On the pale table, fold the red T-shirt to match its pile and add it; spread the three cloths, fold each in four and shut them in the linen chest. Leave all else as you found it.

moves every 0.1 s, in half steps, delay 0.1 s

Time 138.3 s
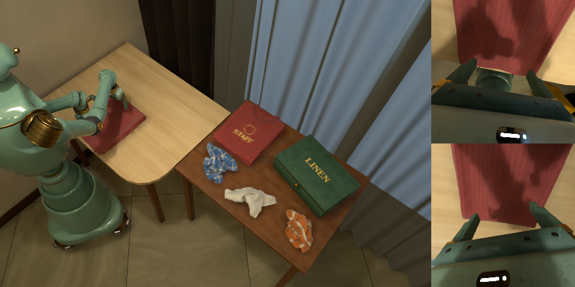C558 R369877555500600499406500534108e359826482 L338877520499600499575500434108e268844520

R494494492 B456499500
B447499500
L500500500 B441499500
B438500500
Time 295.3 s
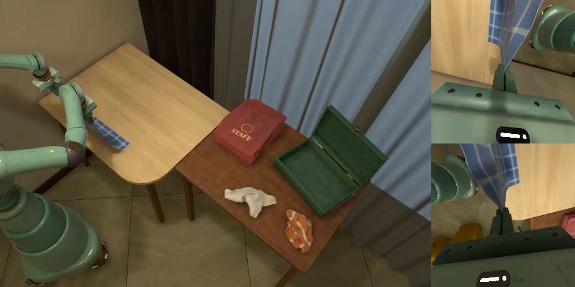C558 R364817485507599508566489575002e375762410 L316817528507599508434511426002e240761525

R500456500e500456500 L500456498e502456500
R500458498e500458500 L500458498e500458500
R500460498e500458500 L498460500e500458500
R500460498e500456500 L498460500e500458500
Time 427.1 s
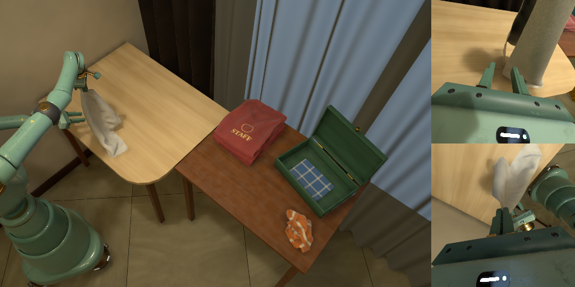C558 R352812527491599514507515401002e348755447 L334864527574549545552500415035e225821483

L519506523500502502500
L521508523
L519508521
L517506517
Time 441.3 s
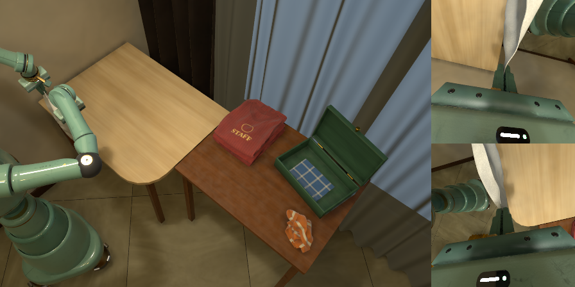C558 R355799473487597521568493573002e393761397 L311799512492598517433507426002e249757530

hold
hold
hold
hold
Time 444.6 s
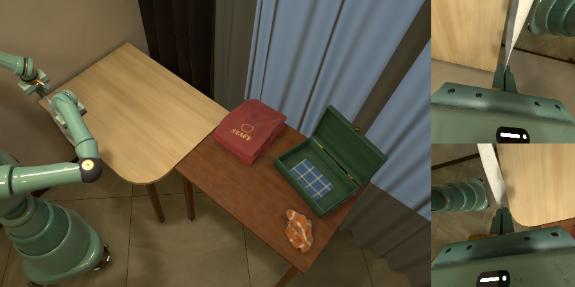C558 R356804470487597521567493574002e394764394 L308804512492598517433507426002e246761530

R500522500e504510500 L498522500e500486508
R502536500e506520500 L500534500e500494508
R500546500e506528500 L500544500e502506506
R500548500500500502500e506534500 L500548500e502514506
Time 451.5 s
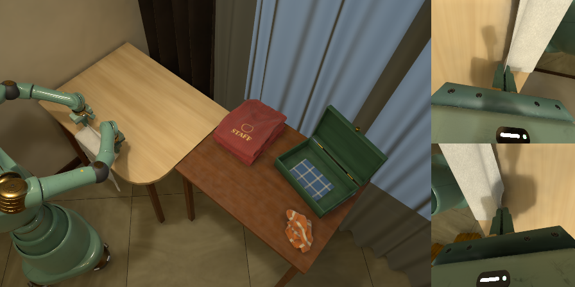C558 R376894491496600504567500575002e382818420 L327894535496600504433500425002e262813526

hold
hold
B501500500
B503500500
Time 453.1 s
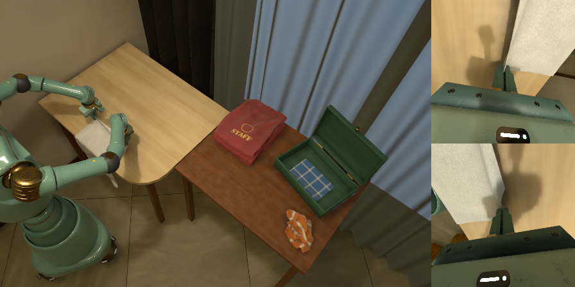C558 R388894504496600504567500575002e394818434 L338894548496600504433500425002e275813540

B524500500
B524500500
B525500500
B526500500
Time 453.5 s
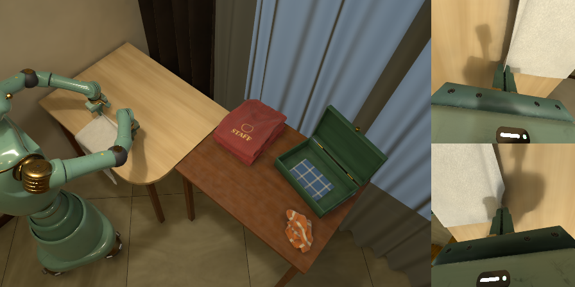C558 R394894511496600503567500575002e399818440 L344894555496600503433500425002e280813546

B525500500
B526500500
B525500500
B525500500
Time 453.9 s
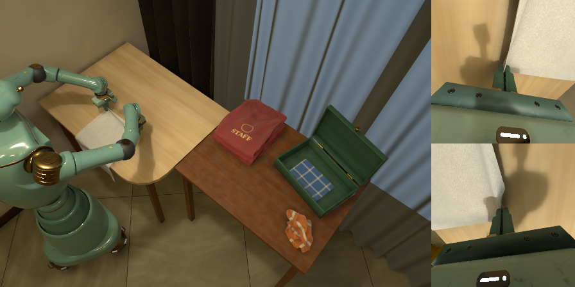C558 R401894519496600503567500575002e407818448 L352894563496600503433500425002e287813555

B524500500
B524500500
B523500500
B522500500
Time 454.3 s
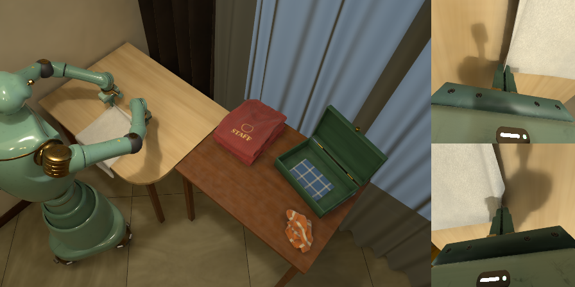C558 R409894528496600504567500575002e415818458 L359894572496600504433500425002e296813564

B520500500
B519500500
B518500500
B516500500
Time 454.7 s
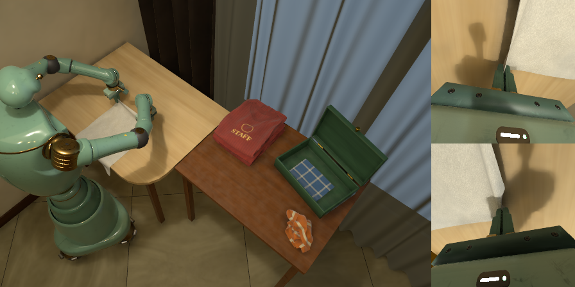C558 R415894535496600504567500575002e421818464 L365894579496600504433500425002e301813571

B514500500
B513500500
B511500500
B509500500
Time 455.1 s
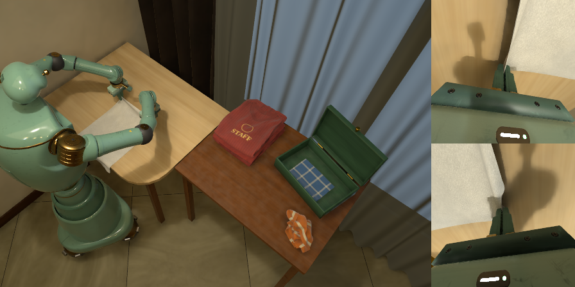C558 R419894539496600504567500575002e425818469 L369894583496600504433500425002e305813575

B507500500
B505500500
hold
hold
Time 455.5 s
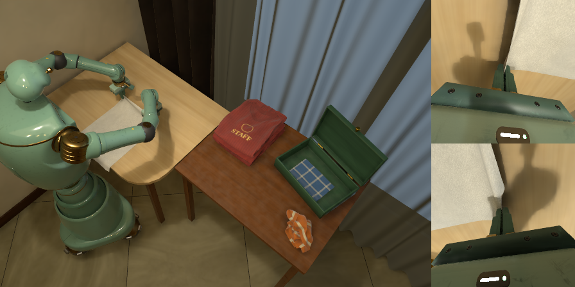C558 R420894541496600503567500575002e426818470 L371894585496600504433500425002e307813577

hold
hold
hold
hold
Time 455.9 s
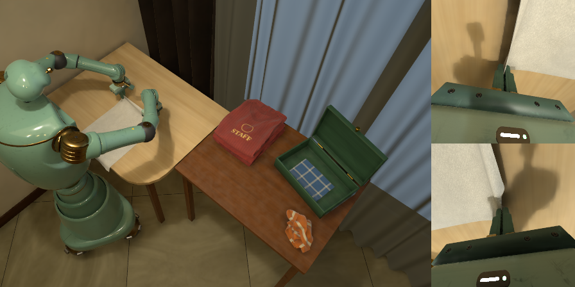C558 R420894541496600504567500575002e426818470 L371894585496600504433500425002e307813577

hold
hold
hold
hold
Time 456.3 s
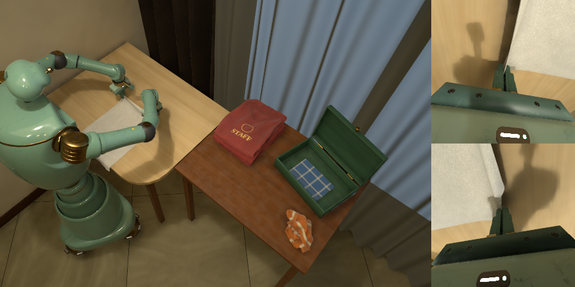C558 R420894541496600504567500575002e426818470 L371894585496600504433500425002e307813577

hold
hold
hold
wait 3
R504502506500500498500 L504502506500500498500
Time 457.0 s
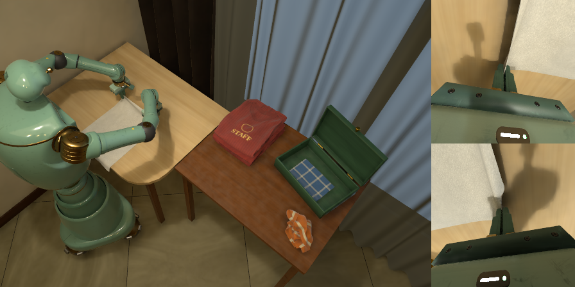C558 R420894541496600504567500575002e426818470 L371894585496600504433500425002e307813577

R511506512500500496500 L511504512500500496500
R517510519500500494500 L517508519500500494500
R521512525502500492500 L521512523502500490500
R521514527502500490500 L521512525504500490500
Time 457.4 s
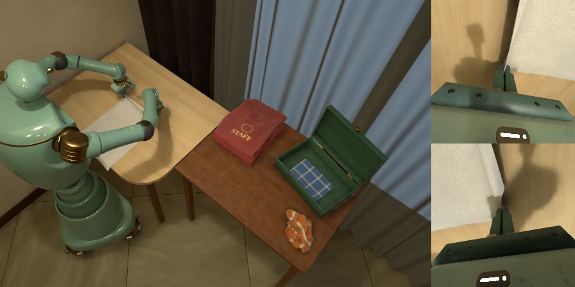C558 R423896545499600503567498574002e422819475 L374896589499600503433502425002e308815575

R519512525504498490500 L521510523504500492500
R519512521506498492500 L519512519504500492500
R517510517506500494500 L515512517506500494500
R513508511504500496500 L513508513506500496500
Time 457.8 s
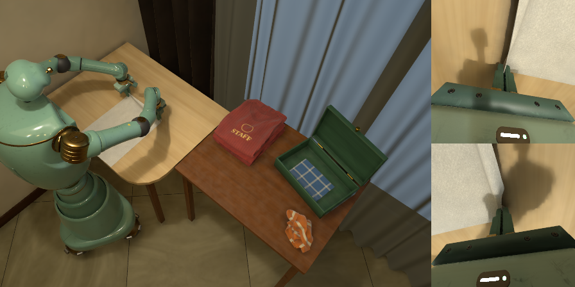C558 R428899550505600506566492575002e418819479 L378899593505600505434507425002e311817573

R508506508504500496500 L508504510
R504502504 L504500504502500498500
hold
hold
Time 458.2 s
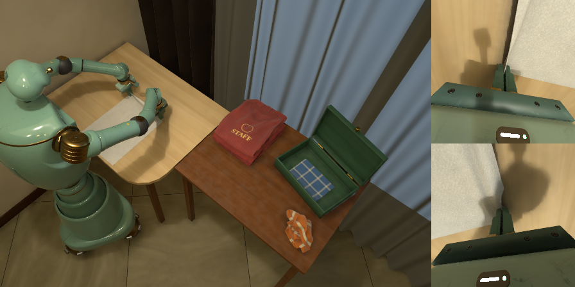C558 R429900551507599508566489574002e417820480 L380900595507599508434510425002e312817572

L498500500
R500500500500500500510 L498500500500500500510
R500500500500500500505 L500500500502500500505
R500498500502500500507 L500498502502500498510
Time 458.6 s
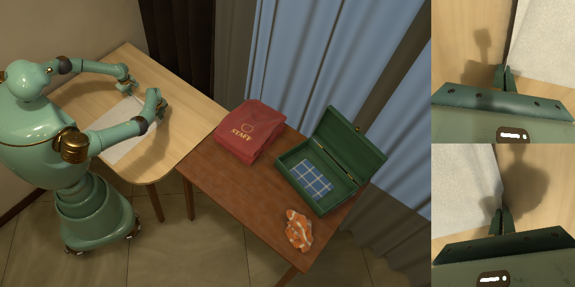C558 R429900552507599508566489574012e417820480 L380900595507599508434510425007e312817572

R502498504502500498500 L504498504502502498500
R506500508504500498510 L506498508504502496512
R509500512506500496500 L513498511506500496500
R513498515506500494500 L515498519508500494500
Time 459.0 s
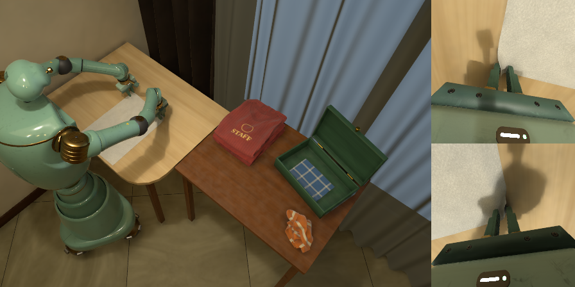C558 R431900553509599511566486574016e416820480 L381900597509599511434514426016e312817572

R517498519508500492500 L523498527510500492500
R519498523512500491507 L528498533510500490507
R515492515512500491500 L521494523510500492500
R506482508510500492512 L510484510510500492512
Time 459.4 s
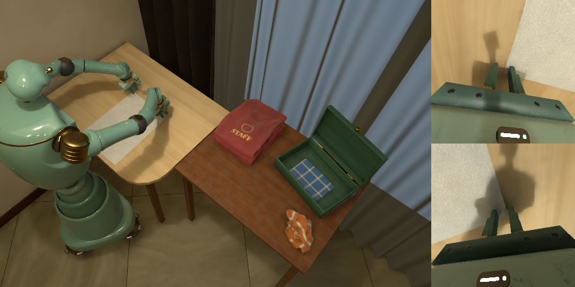C558 R434900557514598516565478573023e415820481 L386899602515598516435522427023e315818570

R498460498508500492500 L500460500510500492500
R494442494508500494505 L494442494508500494505
R494442490506500496500 L492444492506500496500e467464532
R494456490e529474483 L492456490
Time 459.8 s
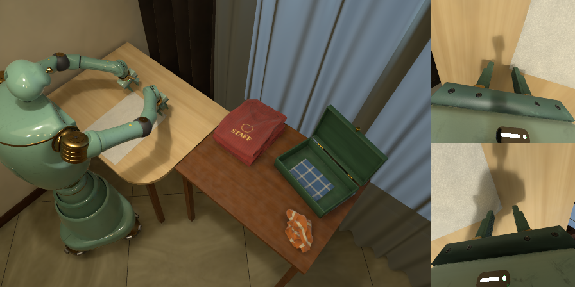C558 R433889556520595523563470571040e424816475 L386889602520595523436531429040e308812576

R496476494e514482495 L494476492500500498500
R498492498500500500500
hold
hold
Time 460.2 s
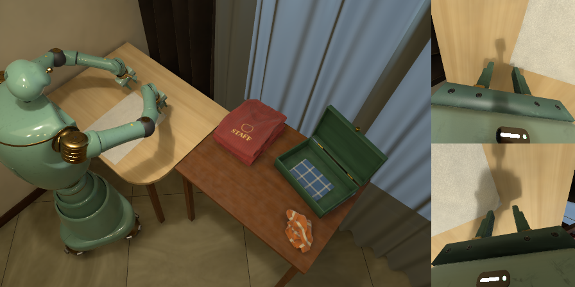C558 R433886556520595523563469571040e426814474 L385886601521595523437531429040e306810578

L500498500
hold
R498492500e496504496 L500492500e500504496
R498478500e490504492 L500478498e493508488
R500460498e481496489 L500462498e491502480
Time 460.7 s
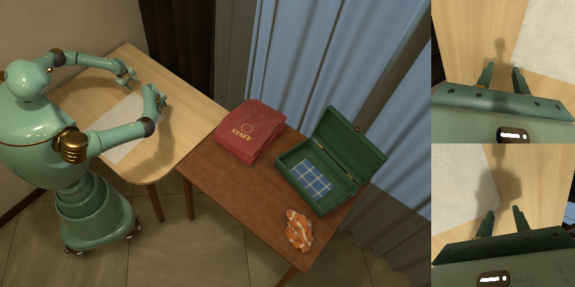C558 R433886556520595523563470571040e425814474 L385886601521595523437531429040e306810578

R500452498e477488489 L500452500e493492476
R500452498e476486493 L498452498e497488476
R498462498e474488495 L498462498e499490474
R500478498e472494497 L500478500e503498474
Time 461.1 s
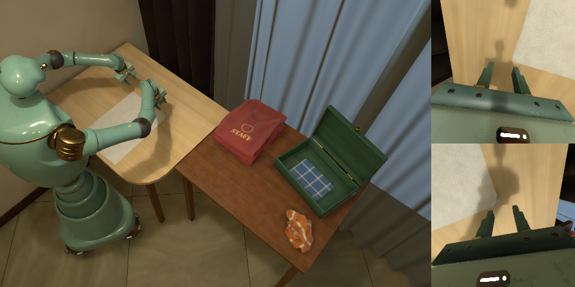C558 R433876556520595523563470571040e421812472 L385876601521595523437531429040e304809573

R500494500e480506499 Le503508480
L500500498
hold
hold
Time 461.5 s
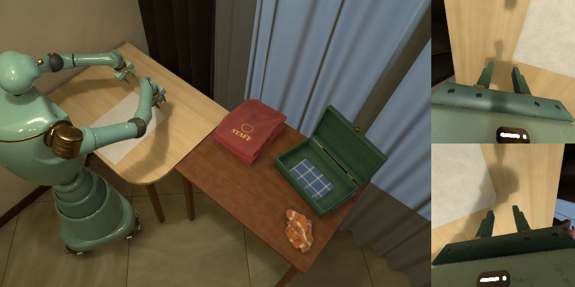C558 R433874556520595523563470571040e417812472 L385874601521595523437531429040e305810569

hold
B498500500
B490501500
B478503500
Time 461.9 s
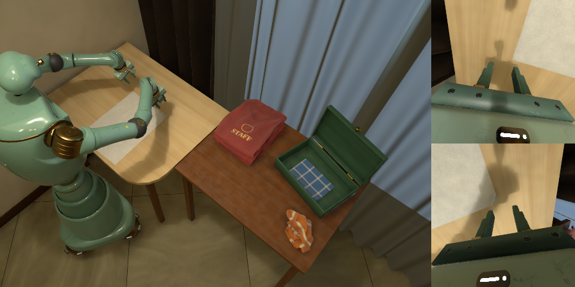C558 R433874556520595523563470571040e416812470 L385874601521595523437531429040e303810568

B465505499
B453506499
B446507499
B441508499
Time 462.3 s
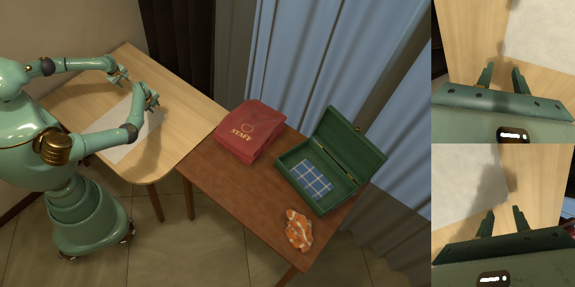C558 R422874546520595523563470571040e406812462 L374874592521595523436531429040e294810560

B438508499
B439508499
B443508500
B452506500
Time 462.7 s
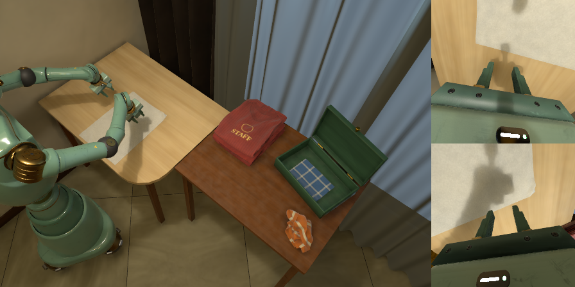C558 R400873526520595523563469571040e382812441 L353873572521595523436531430040e270810539

B463505499
B476503499
B489501500
hold
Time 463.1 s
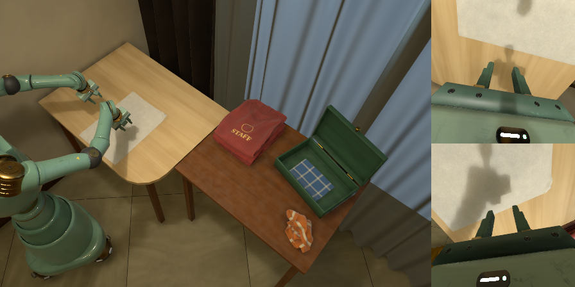C558 R390873517520595523564469571040e374812433 L342873563521595523436531430040e262810532

hold
hold
hold
hold
